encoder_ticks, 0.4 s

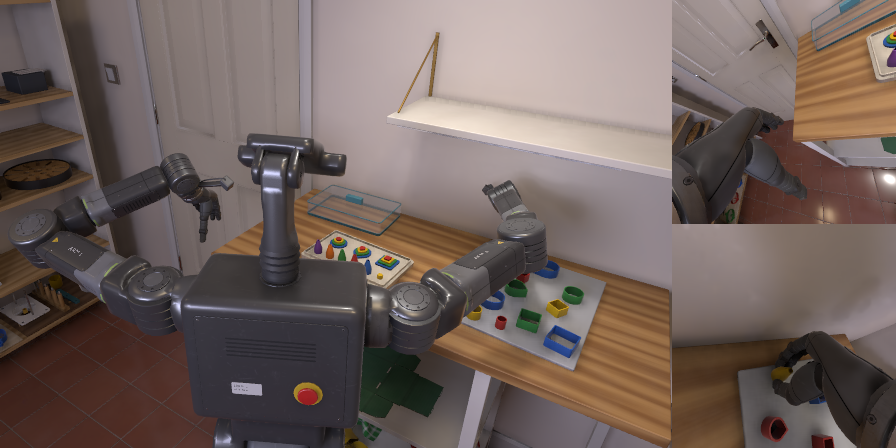R joints 105 51 -112 49 68 -71 75, 601 -597 26, 0 0 -100, 34 -94 0, 16, tips 15 30 124, 24 61 125, 6 62 124, -10 40 58, -22 40 53. L joints 104 68 -78 123 74 -84 55, 447 271 136, 0 0 -100, -100 0 0, 96, tips 15 12 123, 21 -106 124, 4 -106 125, -13 -107 122, -28 -104 102. Torso joints 252. Base. Camera -617 -131 758, 87 5 -49, 8 -100 2
3238,2627,772,2610,2826,1241,2898,16,15,30,124,24,61,125,6,62,124,-10,40,58,-22,40,53,3226,2825,1166,3452,2891,1089,2672,96,15,12,123,21,-106,124,4,-106,125,-13,-107,122,-28,-104,102,252,0,0,2048

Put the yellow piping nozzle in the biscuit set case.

3299,2630,784,2628,2822,1178,2872,1,16,42,120,23,55,123,6,56,122,-10,41,57,-21,41,51,3226,2826,1166,3453,2891,1089,2672,96,15,12,123,21,-106,124,4,-106,125,-13,-107,122,-28,-104,102,252,0,0,2048
